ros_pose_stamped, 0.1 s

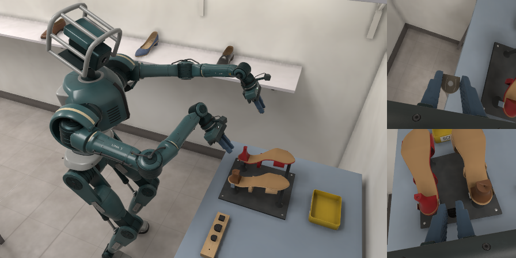R 608 -32 170, 67 -13 -73, -19 -98 0, 15. L 726 227 209, 51 -4 -86, -9 -100 0, 29. Base. Camera 660 -986 1046, -16 76 -63, 98 20 -1
right_pose: {position: {x: 0.6075, y: -0.0322, z: 0.1697}, orientation: {x: 0.926, y: -0.087, z: 0.366, w: 0.036}}
right_gripper: {position: 0.0148}
left_pose: {position: {x: 0.7259, y: 0.2269, z: 0.2088}, orientation: {x: 0.963, y: -0.045, z: 0.266, w: 0.010}}
left_gripper: {position: 0.0287}
base: {forward: 0.0000, left: 0.0000, turn_left: 0.000}

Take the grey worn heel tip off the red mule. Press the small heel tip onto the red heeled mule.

right_pose: {position: {x: 0.6274, y: 0.0110, z: 0.1781}, orientation: {x: 0.926, y: -0.086, z: 0.365, w: 0.031}}
right_gripper: {position: 0.0004}
left_pose: {position: {x: 0.7259, y: 0.2269, z: 0.2086}, orientation: {x: 0.963, y: -0.045, z: 0.266, w: 0.010}}
left_gripper: {position: 0.0007}
